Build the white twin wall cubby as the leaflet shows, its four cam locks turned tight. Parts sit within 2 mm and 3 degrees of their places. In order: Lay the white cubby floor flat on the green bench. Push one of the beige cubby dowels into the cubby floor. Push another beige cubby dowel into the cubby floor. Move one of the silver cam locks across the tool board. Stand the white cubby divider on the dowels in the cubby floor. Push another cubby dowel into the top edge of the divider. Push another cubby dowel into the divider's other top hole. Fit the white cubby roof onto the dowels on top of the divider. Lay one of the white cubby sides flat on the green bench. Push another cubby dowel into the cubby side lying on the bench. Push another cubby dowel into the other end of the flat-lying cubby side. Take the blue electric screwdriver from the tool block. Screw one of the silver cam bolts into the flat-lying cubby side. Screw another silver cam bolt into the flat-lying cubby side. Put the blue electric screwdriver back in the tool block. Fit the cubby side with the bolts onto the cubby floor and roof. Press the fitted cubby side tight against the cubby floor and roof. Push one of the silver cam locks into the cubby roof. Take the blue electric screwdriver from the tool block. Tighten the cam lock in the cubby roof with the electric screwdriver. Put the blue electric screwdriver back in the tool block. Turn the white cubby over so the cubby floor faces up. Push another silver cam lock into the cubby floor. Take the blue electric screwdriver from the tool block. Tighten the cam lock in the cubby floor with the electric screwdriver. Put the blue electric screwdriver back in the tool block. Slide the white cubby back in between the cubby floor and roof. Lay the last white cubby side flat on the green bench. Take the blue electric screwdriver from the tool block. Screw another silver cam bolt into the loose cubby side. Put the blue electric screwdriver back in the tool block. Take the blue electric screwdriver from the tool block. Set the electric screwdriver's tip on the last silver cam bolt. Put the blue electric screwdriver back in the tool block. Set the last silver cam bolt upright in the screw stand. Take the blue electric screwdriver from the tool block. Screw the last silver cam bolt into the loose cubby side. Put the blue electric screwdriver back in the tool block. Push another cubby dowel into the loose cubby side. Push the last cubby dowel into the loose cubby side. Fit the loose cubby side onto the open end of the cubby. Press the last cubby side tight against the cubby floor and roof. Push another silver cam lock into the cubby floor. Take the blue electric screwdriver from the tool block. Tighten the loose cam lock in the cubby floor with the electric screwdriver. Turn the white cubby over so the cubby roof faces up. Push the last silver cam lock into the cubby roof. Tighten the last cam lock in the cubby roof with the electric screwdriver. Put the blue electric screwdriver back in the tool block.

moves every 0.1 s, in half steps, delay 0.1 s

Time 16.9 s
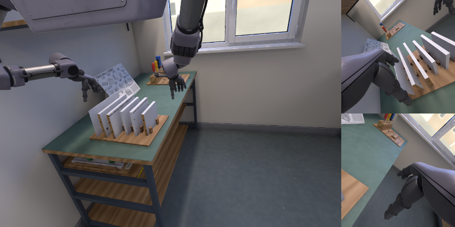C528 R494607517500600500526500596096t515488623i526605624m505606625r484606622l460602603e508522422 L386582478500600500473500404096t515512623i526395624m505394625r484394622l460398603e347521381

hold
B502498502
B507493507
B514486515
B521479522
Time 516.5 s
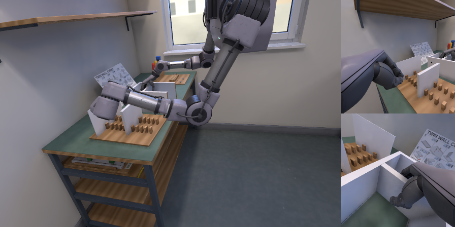C528 R444625574494597475400496507040t515520624i523574625m505574625r487574621l466575610e551574571 L419589442503575566575542449000t514462623i520452625m505450624r489449622l463412609e514579402

Li500497500
R501496503 Li500497500
R501476507 Li500497500
R504452512 Li500498500
R504442517 Li500498500
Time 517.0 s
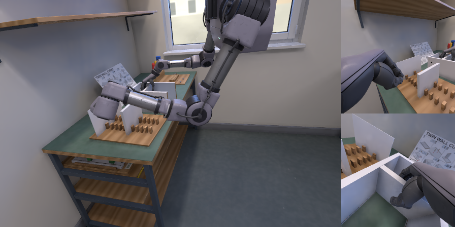C528 R444619575494597475400496507039t515520624i523574625m505574625r487574621l466575610e552571574 L419589442503575566575542449000t514462623i520452625m505450624r489449622l463412609e514579402

R502440516
R503444514 Li500497500
R504454512 Li500497500
R503470508 Li500497500
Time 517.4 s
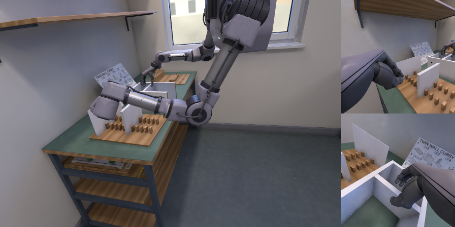C528 R445608579494597475400496507039t515520624i523574625m505574625r487574621l466575610e553563583 L419589442503575566575542449000t514462623i520452625m505450624r489449622l463412609e514579402

R500480504 Li500497500
Li500498500
Li500498500
R500500500
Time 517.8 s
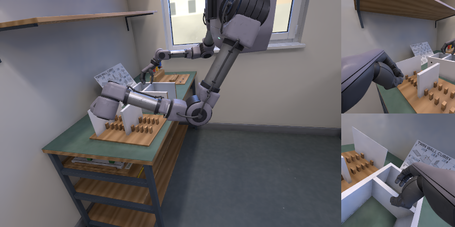C528 R445605579494597475400496507039t515520624i523574625m505574625r487574621l466575610e554561585 L419589442503575566575542449000t514462623i520452625m505450624r489449622l463412609e514579402

hold
Li500497500
Li500497500
Li500497500
Li500497500
R496494498 L500494500i500498500
R476466490500498506500 L500462500i500498500
R456440482499496513500 L500426500
R465454485 L498408499
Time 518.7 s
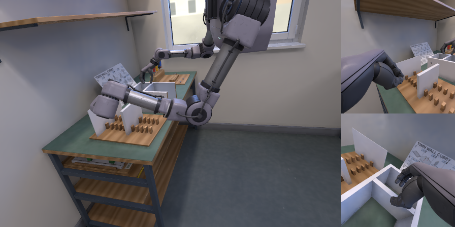C528 R441600578492596475400493506039t515520624i523574625m505574625r487574621l466575610e550561585 L420583442503575566575542449000t514462623i520452625m505450624r489449622l463412609e512578402

R487484495 L498414499i500497500
L500448500i500497500
L502482501i500497500
Li500497500
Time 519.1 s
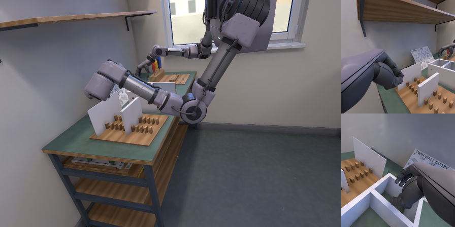C528 R438597576490596474401491505039t515520624i523574625m505574625r487574621l466575610e549561584 L419569442503575566575542449000t514462623i520452625m505450624r489449622l463412609e509576402

Li500498500
Li500498500
hold
B498497500
Li500497500 B493489500
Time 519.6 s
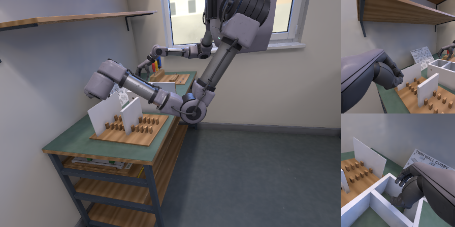C528 R438597577489596474401490505039t515520624i523574625m505574625r487574621l466575610e549561585 L420569442503575566575542449000t514462623i520452625m505450624r489449622l463412609e509576402

Li500497500 B485477500
Li500497500 B478466500
Li500498500 B472457501
Li500498500 B468451501
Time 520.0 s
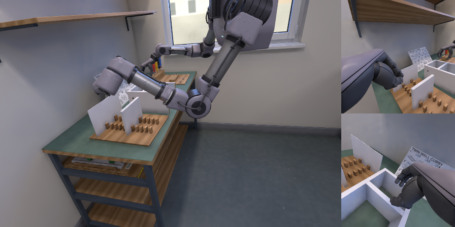C528 R447597590490596474401491505039t515520624i523574625m505574625r487574621l466575610e558561598 L428569455503575566575542449000t514462623i520452625m505450624r489449622l463412609e518576415

B467449501
Li500497500 B467450501
Li500497500 B469453501
Li500497500 B473459500
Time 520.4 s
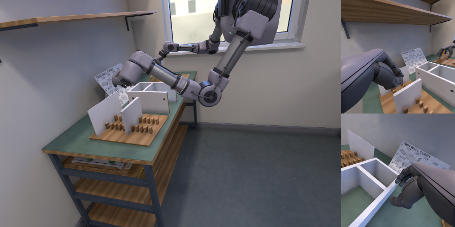C528 R461597611490596474401491505039t515520624i523574625m505574625r487574621l466575610e572561619 L443569476503575566576542449000t514462623i520452625m505450624r489449622l463412609e532576436

Li500497500 B479468500
R497500497499500502500 Li500498500 B486479500
R499500497 Li500498500 B494491500
hold
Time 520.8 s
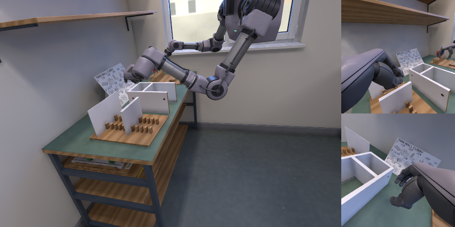C528 R468596622489596474401490505039t515520624i523574625m505574625r487574621l466575610e579561629 L450569487503575566576542449000t514462623i520452625m505450624r489449622l463412609e539576446

hold
Li500497500
Li500497500
Li500497500
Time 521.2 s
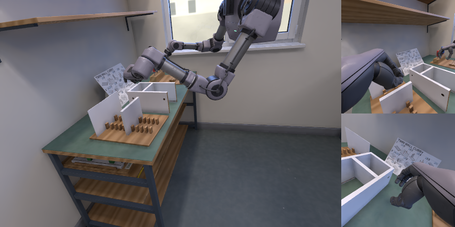C528 R467596620489596474401490505039t515520624i523574625m505574625r487574621l466575610e578561629 L449569486503575566575542449000t514462623i520452625m505450624r489449622l463412609e539576446

Li500498500
Li500498500
hold
Li500497500
Li500497500
R500506500 L500506500i500497500
R500516500e500516500 L500516500i500497500e500516500
R500530500e499532502 L500530500i500498500e500532500
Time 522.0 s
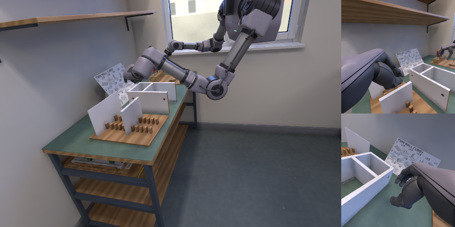C528 R467597621489596474401490505039t515520624i523574625m505574625r487574621l466575610e578562629 L449570486503575566575542449000t514462623i520452625m505450624r489449622l463412609e539577446

R500540500e500542500 L500540500i500498500e500542500
R500548500e500546496 L500548500e502544501
R500554500e500550494 L500554500e504546500
R500548500e501544498 L500546500i500497500e502544501
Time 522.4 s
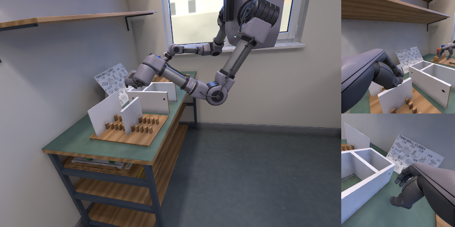C528 R467607621489596474401490505039t515520624i523574625m505574625r487574621l466575610e578572628 L449579486503575566576542449000t514462623i520452625m505450624r489449622l463412609e539587446

R500542500e500542500 L500542500i500497500e500542500
R500540500e500542500 L500540500i500497500e500542500
R500542500e500542500 L500542500i500498500e500542500
R500544500e500542500 L500544500i500498500e500542500
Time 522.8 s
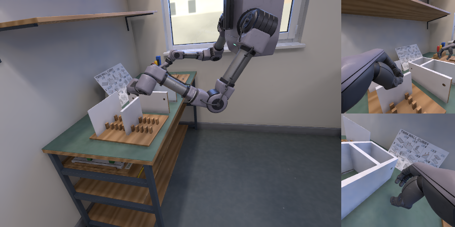C528 R467616621489596474401490505039t515520624i523574625m505574625r487574621l466575610e578581628 L449589486503575566575542449000t514462623i520452625m505450624r489449622l463412609e539596446

R500538500e501538503 L500538500e498540499
R500540500e500540500 L500540500i500497500e500542500
R500540500e500540500 L500540500i500497500e500542500
R500540500e500540500 L500540500i500497500e500542500
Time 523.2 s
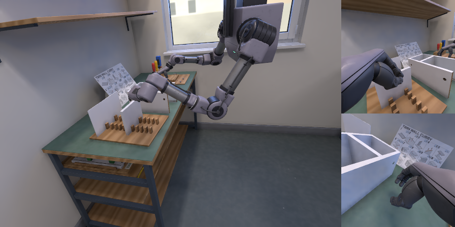C528 R467625621489596474401490505039t515520624i523574625m505574625r487574621l466575610e578590628 L449598486503575566575542449000t514462623i520452625m505450624r489449622l463412609e539605446

R500538500e500540500 L500538500i500497500e498540499
R500540500e500542500 L500540500i500498500e500542500
R500536500e501538503 L500536500i500498500e498540499
R500528500e500532506 L500528500e496536500
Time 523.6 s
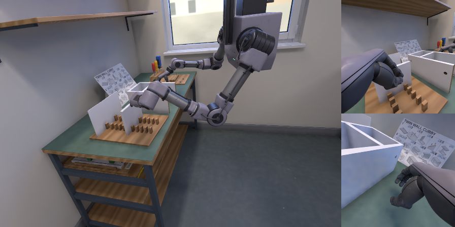C528 R467634621489596474401490505039t515520624i523574625m505574625r487574621l466575610e578599628 L449606486503575566575542449000t514462623i520452625m505450624r489449622l463412609e539614446

R500514500e500518504 Le496522500
Li500497500
Li500497500
Li500497500
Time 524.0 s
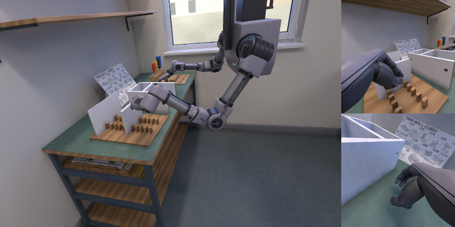C528 R467636621489596474401490505039t515520624i523574625m505574625r487574621l466575610e578601629 L449608486503575566575542449000t514462623i520452625m505450624r489449622l463412609e539616446

Li500498500
R500500500 L500502500i500498500
R500468500
R500426500 Li500497500
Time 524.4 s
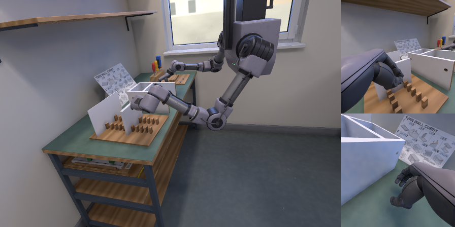C528 R467634620489596474401490505039t515520624i523574625m505574625r487574621l466575610e578599631 L449609486503575566575542449000t514462623i520452625m505450624r489449622l463412609e539616446

R499400502 Li500497500
R499394502 Li500497500
R499398497 Li500497500
R495406491 Li500498500
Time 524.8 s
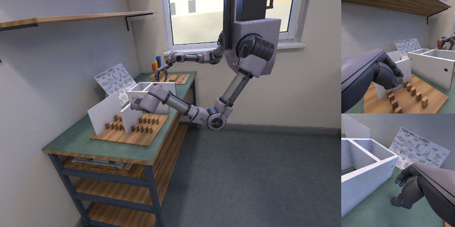C528 R467612620489596475401490505039t515520624i523574625m505574625r487574621l466575610e578584641 L449609486503575566575542449000t514461623i520452625m505450624r489449622l463412609e539616446

R488422478501502498500 Li500498500
R480444464
R469470444501504498500
R460492429502506496500 Li500497500
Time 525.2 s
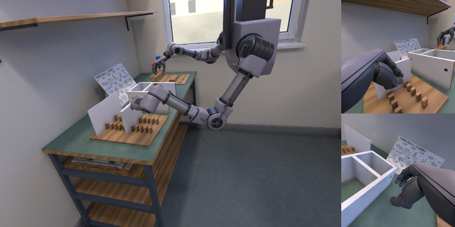C528 R463599613489596475401491507039t515520624i523574625m505574625r487574621l466575610e566591634 L449609486503575566576542449000t514462623i520452625m505450624r489449622l463412609e539616446

R453506416503508497500 Li500497500
R449516408504508495500 Li500497500
R449520403504508495500 Li500498500
R448522405504506495500 Li500498500
